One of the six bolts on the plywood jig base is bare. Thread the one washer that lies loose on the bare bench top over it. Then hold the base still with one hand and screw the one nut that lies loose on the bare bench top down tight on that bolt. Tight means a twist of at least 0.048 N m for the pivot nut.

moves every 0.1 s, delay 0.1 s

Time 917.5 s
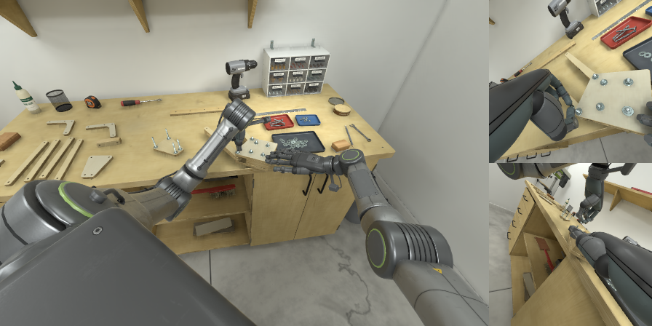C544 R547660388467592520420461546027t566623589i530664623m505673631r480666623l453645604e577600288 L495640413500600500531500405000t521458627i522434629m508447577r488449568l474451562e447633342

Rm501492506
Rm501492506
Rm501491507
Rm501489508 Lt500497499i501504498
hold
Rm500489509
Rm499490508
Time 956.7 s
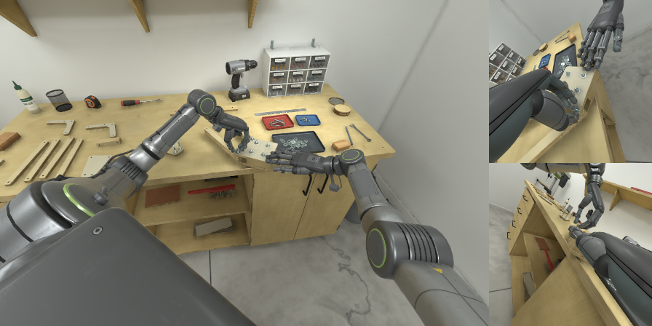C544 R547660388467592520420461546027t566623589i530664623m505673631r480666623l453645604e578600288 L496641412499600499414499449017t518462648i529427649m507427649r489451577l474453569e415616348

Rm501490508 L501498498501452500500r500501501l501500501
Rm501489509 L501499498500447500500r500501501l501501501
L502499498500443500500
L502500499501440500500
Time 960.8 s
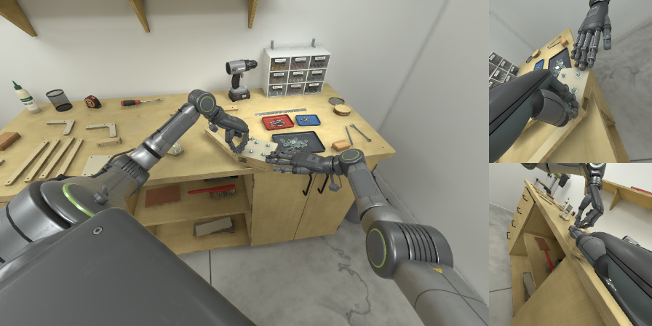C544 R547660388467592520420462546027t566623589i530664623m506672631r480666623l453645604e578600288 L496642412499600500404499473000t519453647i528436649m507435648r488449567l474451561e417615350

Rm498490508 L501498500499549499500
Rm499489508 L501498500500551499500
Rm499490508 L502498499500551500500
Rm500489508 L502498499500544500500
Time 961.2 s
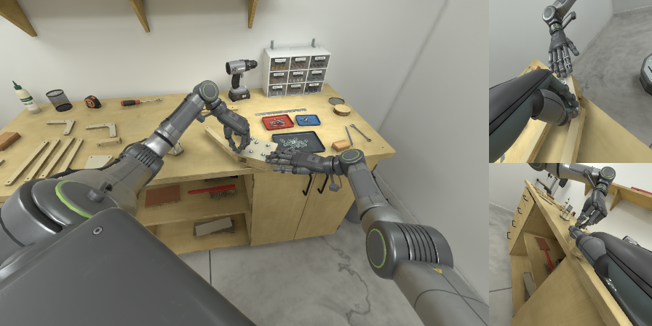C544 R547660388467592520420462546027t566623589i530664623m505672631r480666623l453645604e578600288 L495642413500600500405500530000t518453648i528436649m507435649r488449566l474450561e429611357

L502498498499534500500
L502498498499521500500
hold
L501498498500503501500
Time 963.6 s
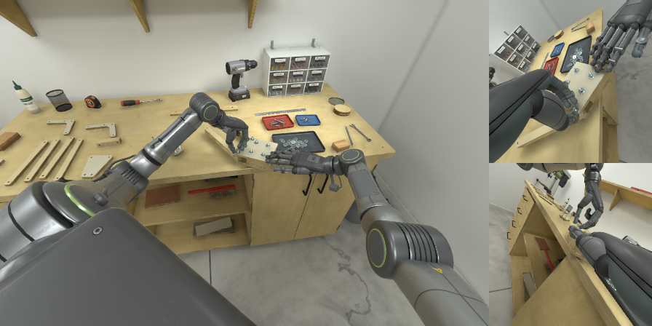C544 R547660388467592520420461546027t566623589i530664623m505673631r480666623l453645604e578600288 L496641412500600500430500429017t518462648i528427649m508426649r488452578l474453569e417620345

L501499499500441500500l500501501
Rm500491507 L502500499500440501500
L502500498500446501500
L502501497500456502500
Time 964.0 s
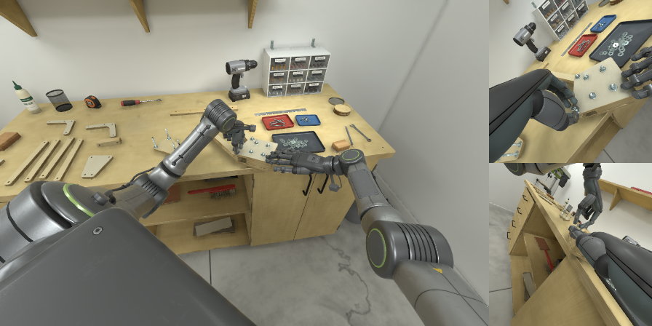C544 R547660388467592520420461546027t566623589i530664623m505673631r480666623l453645604e578600289 L496641413502600500490500401017t518462648i528427649m508426649r488452578l474454571e432630342

L501500497500471502500
Rm499490508
L500500498
Rm499489508
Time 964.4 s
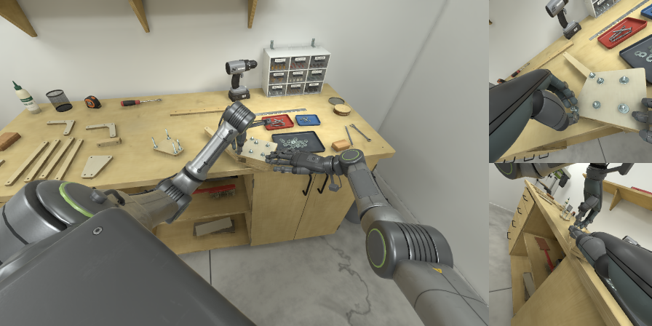C544 R547660388467592520420462546027t566623589i530664623m505673631r480666623l453645604e577600288 L496642412501600501530500405017t518462648i528427649m508426649r488452578l474454571e447634341

Rm499489508
hold
Rm499489508
Li500501500m500502500
Rm500489508 Lt500496500i500505500m500505500
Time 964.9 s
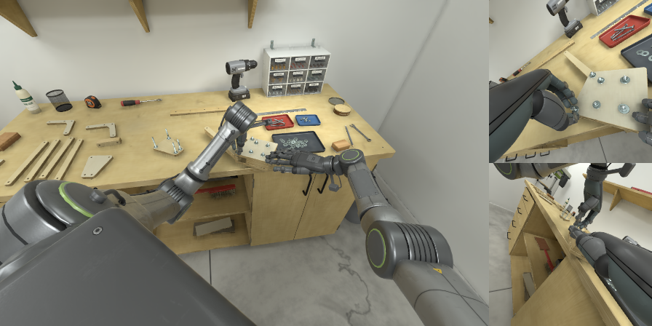C544 R547660388467592520420462546027t566623589i530664623m505672631r480666623l453645604e577600288 L496642412500600500531500405017t518462648i528427649m508426649r488452578l474454571e448634341

L501499500m500506500
Rm501490508 Lt500496500i500505500m500506500
Rm501491508 Lt500496500i500505500m500506500
Rm501491507 Lt500496500i500505500m500501499
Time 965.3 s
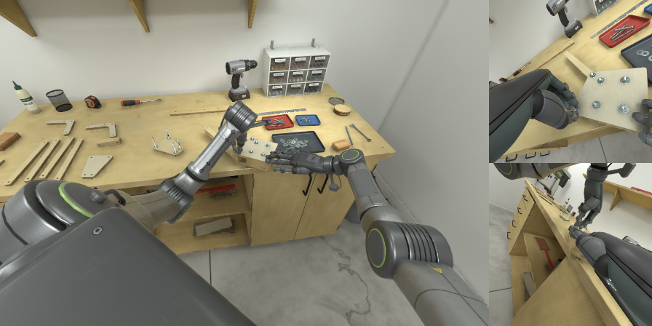C544 R547660388467592520420462546027t566623589i530664623m505672631r480666623l453645604e577600289 L496642412500600500531500405008t518458648i528432649m508432650r488452578l474454571e448634341

Rm500490508 Lt500496500i500506500
Rm500489508 Lt500496499i499502499m499505498
Lt501492497i498503498m499508498r500500497l501499497
Rm499489509 Lt501492497m499508497
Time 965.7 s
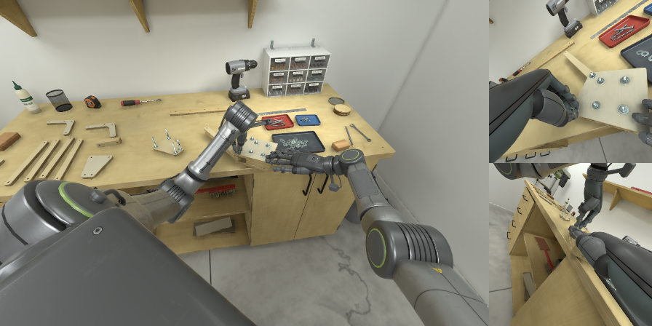C544 R547660388467592520420462546027t566623589i530664623m505673631r480666623l453645604e577600288 L496642412500600500531500405004t518456648i529436650m508432649r488452578l474454571e448634341

Rm499489508 Lt501491497i499505498m500508497r500500496l501499497
L500498498500501500500t500491497r500500497l501499497
Rm499489508 L500498499500502500500t499491497m500506498r500500497
L500498499500510500500r500500497l500500497
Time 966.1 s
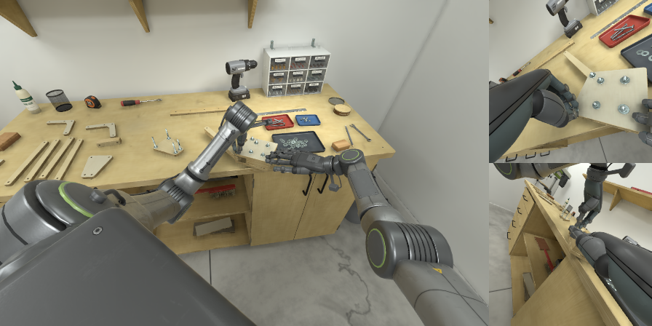C544 R547660388467592520420461546027t566623589i530664623m505672631r480666623l453645604e577600288 L496642412500600500531500405001t519455648i528436649m508436649r488452574l475452567e448634341

Rm499490508 L500499499500519500500r500499497l500500497
Rm500491507 L500499499500532500500
L499499499500543500500m500504498r500499497l500499497
Rm500491507 L499499499500550499500
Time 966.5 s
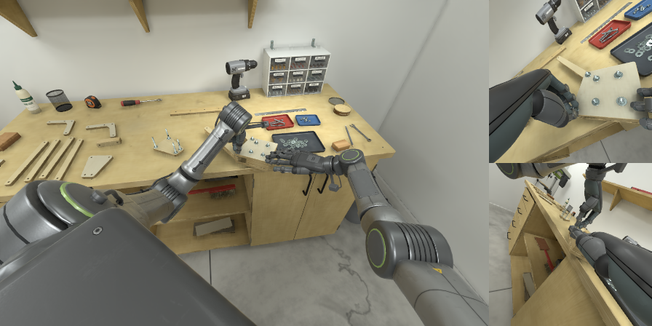C544 R547660388467592520420461546027t566623589i530664623m505672631r480666623l453645604e577600289 L496642412499600500511500401000t519455648i528436649m507437649r488451571l475452563e441633341

Rm501491507 L499499498500553499500t499489496i499505498m500504498r500499497
Rm501492507 L499499499500553499500t499488496i498506498m499505498l500499499
L500498499500551498500t499488496r499499498
L500498499499549498500r499498499
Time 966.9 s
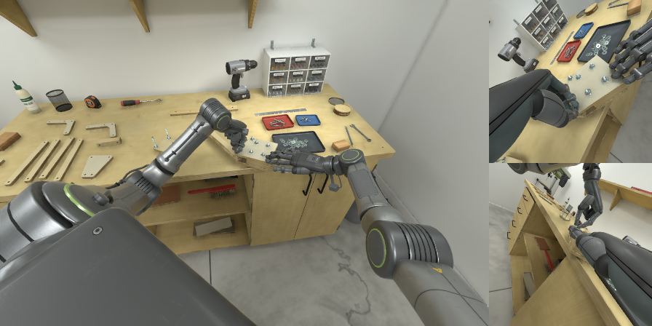C544 R547660388467592520420462546027t566623589i530664623m505673630r480666623l453645604e578600289 L496642412498600500445499417000t519454647i528437649m507437649r488450567l474451561e420623344

Rm501490508 L499498499499547498500m500505498
Rm501489509 L500499500500546499500
Rm500489508 L500499500500545499500
L500498500500545499500
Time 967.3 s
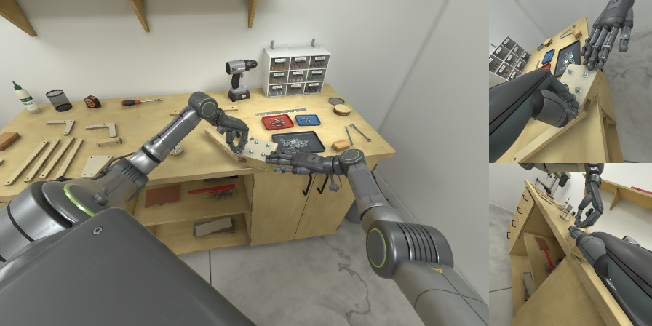C544 R547660388467592520420462546027t566623589i530664623m506673631r480666623l453645604e578600288 L496642412499600500412499453000t519454647i528436649m507437649r488449567l474450561e416617348

Rm499489508 L500499500500546499500
Rm499489508 L500499500500547499500
L501499500500549500500
L501499500500551501500
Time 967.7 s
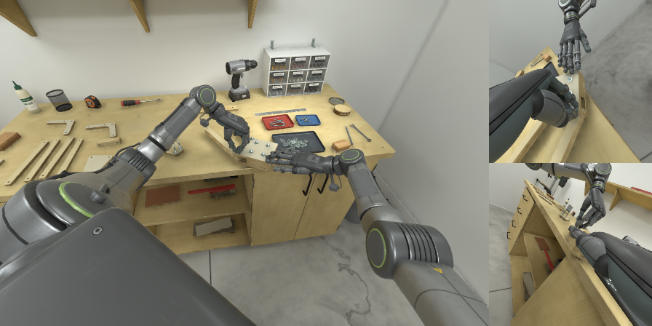C544 R547660388467592520420461546027t566623589i530664623m505672631r480666623l453645604e578600288 L496642413500600500401500514000t519454647i528436649m507437649r488449567l474450561e426611356

Rm499490508 L501499499499548501500
Rm500491507 L501498499499541501500t498489496i498507497
L501498499499529501500
hold
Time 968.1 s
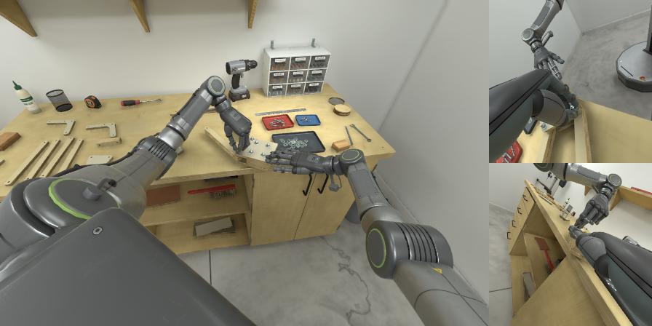C544 R547660388467592520420462546027t566623589i530664623m505672631r480666623l453645604e577600288 L496642413501600500419501559000t519454647i528436649m507437649r488449567l474450561e438607362

L501499498500506501500
hold
Rm499491507
hold
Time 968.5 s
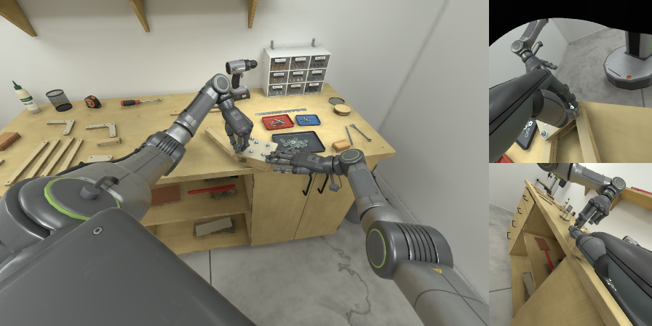C544 R547660388467592520420462546027t566623589i530664623m505672631r480666623l453645604e578600288 L496642413501600500428501570000t518454647i528436649m507437649r488449567l474450561e443606363

Lt499492497i499505498m500503498
L500498499t500497500i500501500m500501500
L500498499501498500500t500501500i500499500m500499500
L500497499501495500500
Rm500492507 L500498498500491500500i500499500m500499500
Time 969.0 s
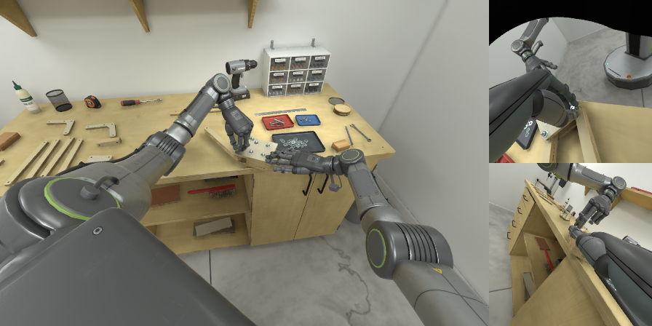C544 R547660388467592520420462546027t566623589i530664623m505673630r480666623l453645604e577600288 L496642413500600500427500569003t518456648i528435649m507436650r488449567l474450561e443606363

L500497498500482500500t500501500m500499500
L500497498500473500500t500503500i499497500m500496500
Rm499489508 L499498498500463500500t500507500i500492500m500491500r500501502l500501502
Rm499489509 L499498498500456500500i500491499r500503507l500501504
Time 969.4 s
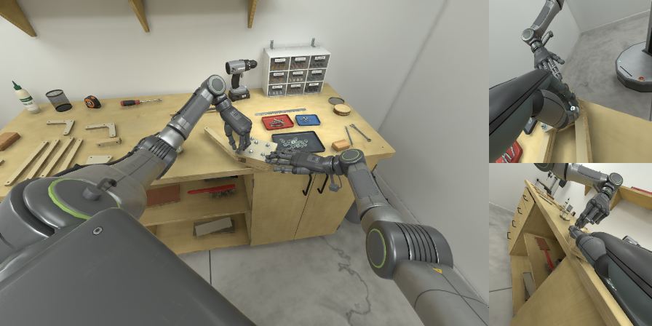C544 R547660388467592520420462546028t566623589i530664623m505673630r480666623l453645604e577600288 L496642413500600500413500550008t518458648i528432649m507433650r488449567l474450561e437608361

L500499497500453499500t500503500i500495499r500502504l500501504
Rm499489509 L500499497501452499500i500499500r500502507l501502506
Rm499490508 L501499497501453499500t500499500m500500499r500501506l501501504
Rm499491507 L500499498501454499500
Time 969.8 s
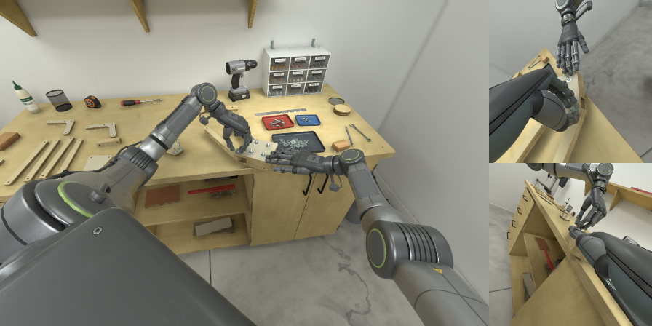C544 R547660388467592520420461546027t566623589i530664623m505672631r480666623l453645604e578600288 L496642413499600500400499496019t518463648i528426649m507427650r488452575l474453567e423612354

L501499498501455499500i500501500l500500502
Rm500492506 L501499498501455499500r500500501
Rm501492506 L501498498501454499500
L501498498501454499500l501500501
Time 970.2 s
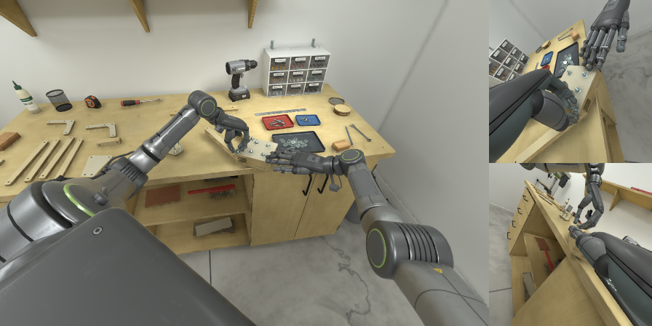C544 R547660388467592520420461546027t566623589i530664623m505673631r480666623l453645604e578600288 L496642412499600500417499445018t518462648i528427649m507427649r488452578l474453570e415617348

Rm501491507 L501499498500450500500
Rm501490508 L502499498500445500500l501501501
Rm501489509 L502499499500441500500
L502500499500440501500
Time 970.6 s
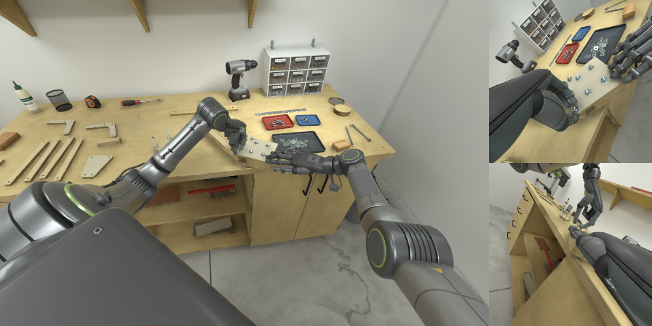C544 R547660388467592520420462546027t566623589i530664623m505673631r480666623l453645604e578600288 L496641412501600500472500404018t518462648i528427649m507427649r488452578l475454571e427628343

L502501498500447501500
Rm500490508 L502501497500456502500
Rm499490508 L501501497500472502500
L501500498500485502500
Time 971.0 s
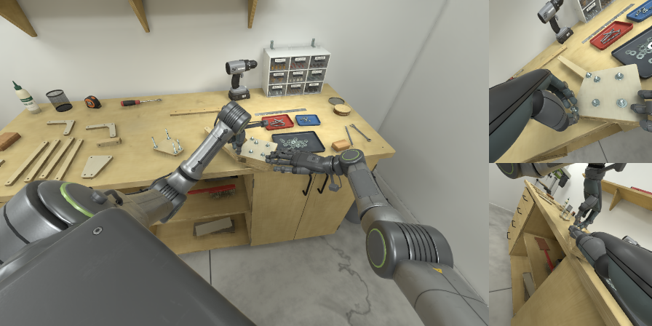C544 R547660388467592520420461546027t566623589i530664623m506673631r480666623l453645604e577600288 L496642412501600500523500403018t518462648i528427649m507427649r488452578l475454571e442633341

Rm498490508
hold
Rm498490507 L500499499
Rm499491507
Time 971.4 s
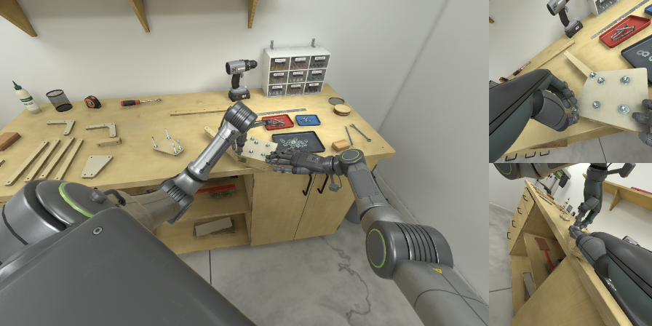C544 R547660388467592520420461546027t566623589i530664623m505673631r480666623l453645604e577600288 L496642412500600500531500405018t518462648i528427649m507427649r488452578l475454571e448634341

Lt500498500i500502500m501502500
Rm500489508 Lt500496500i500504500m501504500
Li500504500m500504500
Rm501489509 Lt500496500i500504500m500504500
Rm501489508 Lt500497500i500504500m500504500
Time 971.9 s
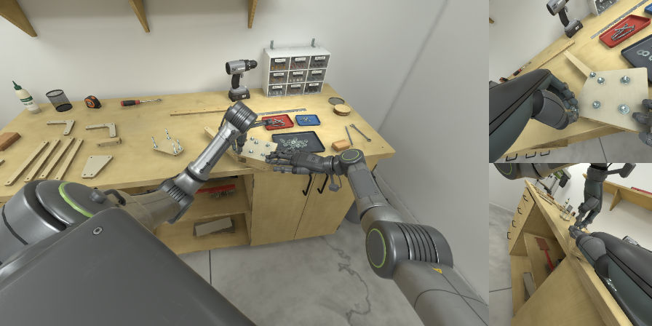C544 R547660388467592520420462546027t566623589i530664623m505672631r480666623l453645604e577600288 L496642412500600500531500405010t518459648i528431649m508431649r488452578l475454571e448634341

Lt500497500i500505500m500504500
Rm501489508 Lt500496500i500503500m499500500
Lt500499499i500501499m500501499
Rm501490508 Lt500494498i499503499m500503499r500500498l500499499
Rm500491507 Lt501492497i499504498m500505498r500500496l501500497
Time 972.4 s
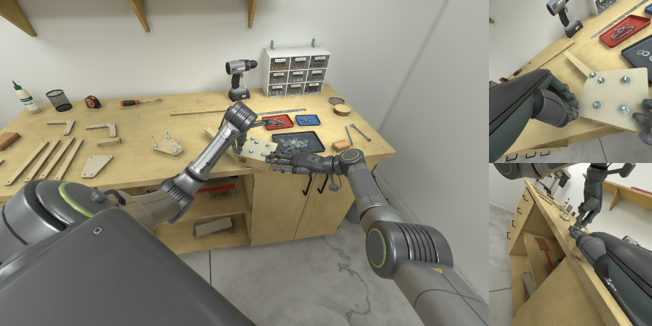C544 R547660388467592520420462546027t566623589i530664623m505672631r480666623l453645604e577600288 L496642412500600500531500405006t518456648i529433649m507433649r488452578l475454571e448634341

L500499499500501500500l501499497
Rm499491507 Lt501492498i499505498m500505498r500500496l501499497
Rm499492507 L500499499500506500500r500500497l501499497
Rm498492507 L500499499500514500500t501491497r500500497l500500497
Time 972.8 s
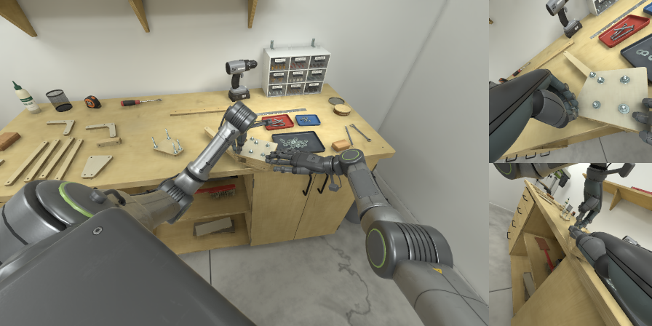C544 R547660388467592520420462546027t566623589i530664623m505672630r480666623l453645604e577600288 L496642412500600500530500405003t518455647i528434649m508434649r488452574l475453567e448634341

L500499499500526500500r500499497l500500497
Rm499490508 L500499499500538500500r500499497l500500497
Rm499489509 L499499499500547499500t500490497m499505498r500499497l500499497
L499499499500552499500t500489497i499505499r500499497
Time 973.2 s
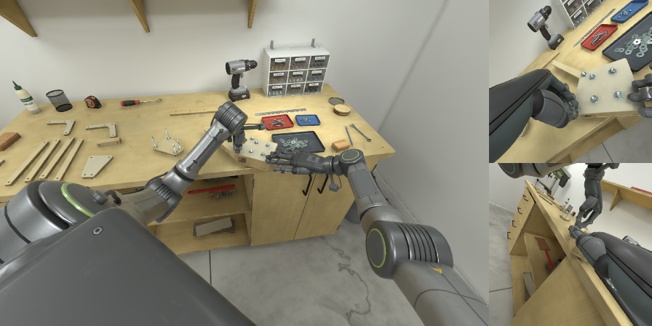C544 R547660388467592520420462546027t566623589i530664623m504673630r480666623l453645604e577600289 L496642412499600500497500400002t519455647i528435648m508435648r488452570l475452563e439633341

Rm501489508 L499498499500553499500t500489496
Rm501490507 L499498499500552499500t500489496r500499498l500499499
Rm502491507 L500498500500550498500i498506498m500504499r499498499
Rm502489508 L500499500499548498500
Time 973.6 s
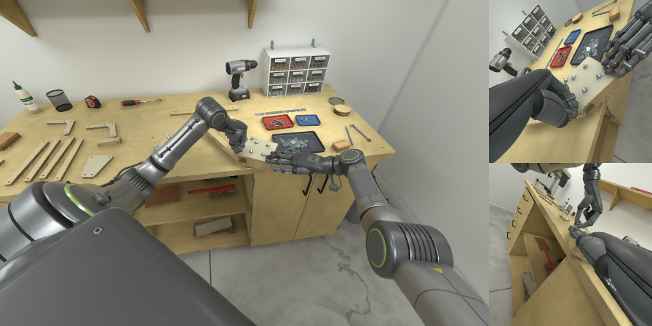C544 R547660388467592520420461546027t566623589i530664623m505672631r480666623l453645604e578600289 L496642412498600500439499421000t519453647i528435649m507436648r488451567l474451561e421624344

L500498500499546498500
L500498500500545499500
L500499500500545499500
Rm500490508 L500499500500545499500
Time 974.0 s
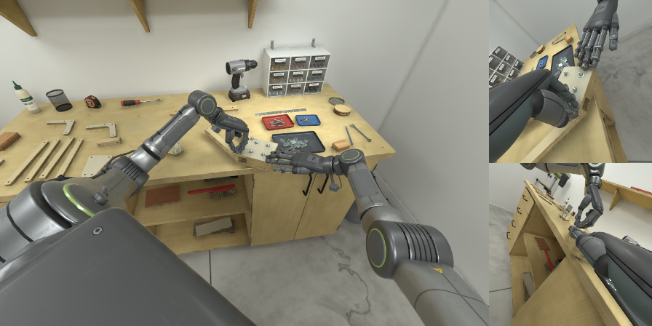C544 R547660388467592520420461546027t566623589i530664623m506672631r480666623l453645604e578600288 L496642412499600500406499465000t519454647i528435649m507437649r488449567l474451561e416617348

Rm499490508 L501499500500547499500t498489497m500503498r500499499
L501499500500549500500
Rm499490508 L501499500500551500500
Rm499490508 L501499499499551500500
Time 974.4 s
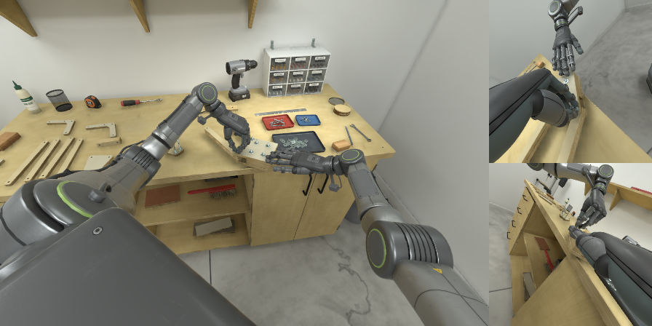C544 R547660388467592520420462546027t566623589i530664623m505672631r480666623l453645604e578600288 L496642413500600501402500521000t519453647i528435649m507437648r488449567l474451561e424612355

Rm499489508 L502498499499545500500
L502498499499535501500
L502498498500521501500
L501499498500510501500
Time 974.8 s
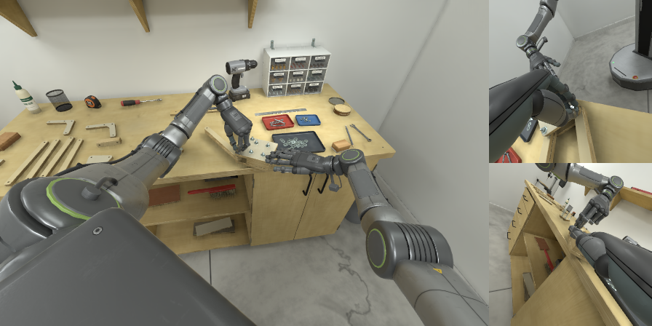C544 R547660388467592520420461546027t566623589i530664623m505672631r480666623l453645604e578600288 L496642413501600500425501566000t518454648i528435649m507436648r488449567l474451561e440607362

Rm499490508
Rm500491507
hold
Rm500491507 Lm500503499
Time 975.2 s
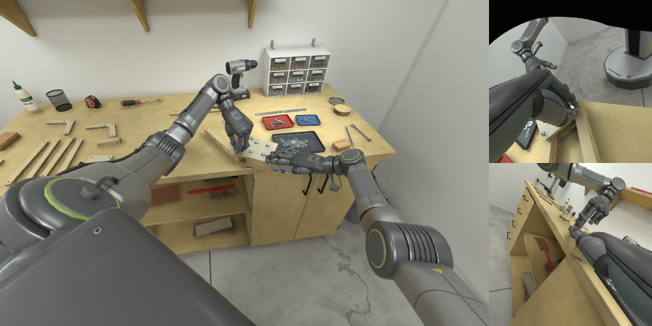C544 R547660388467592520420461546027t566623589i530664623m505672631r480666623l453645604e578600288 L496642413501600500428501570000t518454648i528435649m507437648r488449567l474451561e443606363

L501498498t499495498i500503499m500501499
Rm500492507 L501498498500499501500t500501500i500499500m500500499
L501498498500496501500m500499500
L501498498500494501500
Rm499490508 L500497498501487500500t500500499i500499500m500498501
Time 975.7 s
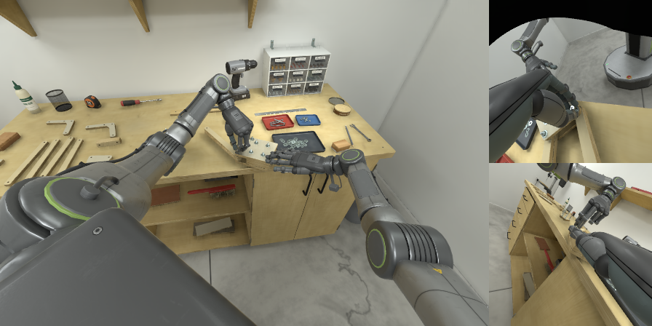C544 R547660388467592520420462546027t566623589i530664623m505673630r480666623l453645604e578600288 L496642413500600499427501569003t519456648i528434649m507436648r488449567l474451561e443606363

Rm499489508 L500497499501478500500t500501500i500498500m500498500
L499497498501467500500t500504500i500494500m500494500r500501501l500500501
Rm498489508 L499498498500459500500t500506500i500492499m500493500r500503504l500501502
Rm499489508 L499499498500453499500t500504500i500494500r500504505l501502506
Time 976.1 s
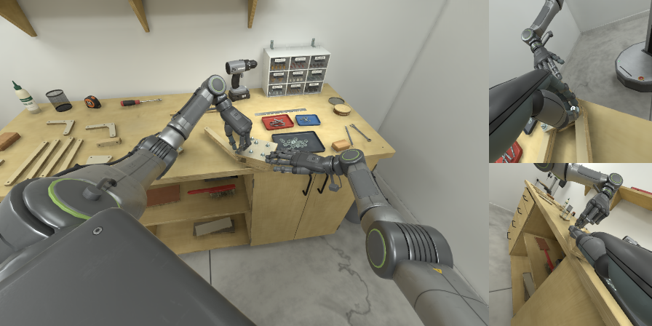C544 R547660388467592520420461546027t566623589i530664623m505672631r480666623l453645604e577600288 L496642413499600500413499550008t518458648i528431649m507433648r488449567l474451561e435608360

L500499498500452499500i500498500r500502507l501501504
L500499498501452499500l501503504
Rm500491507 L501499497501454499500r500500503l501502504
L501499497501455499500i500501500r500500503
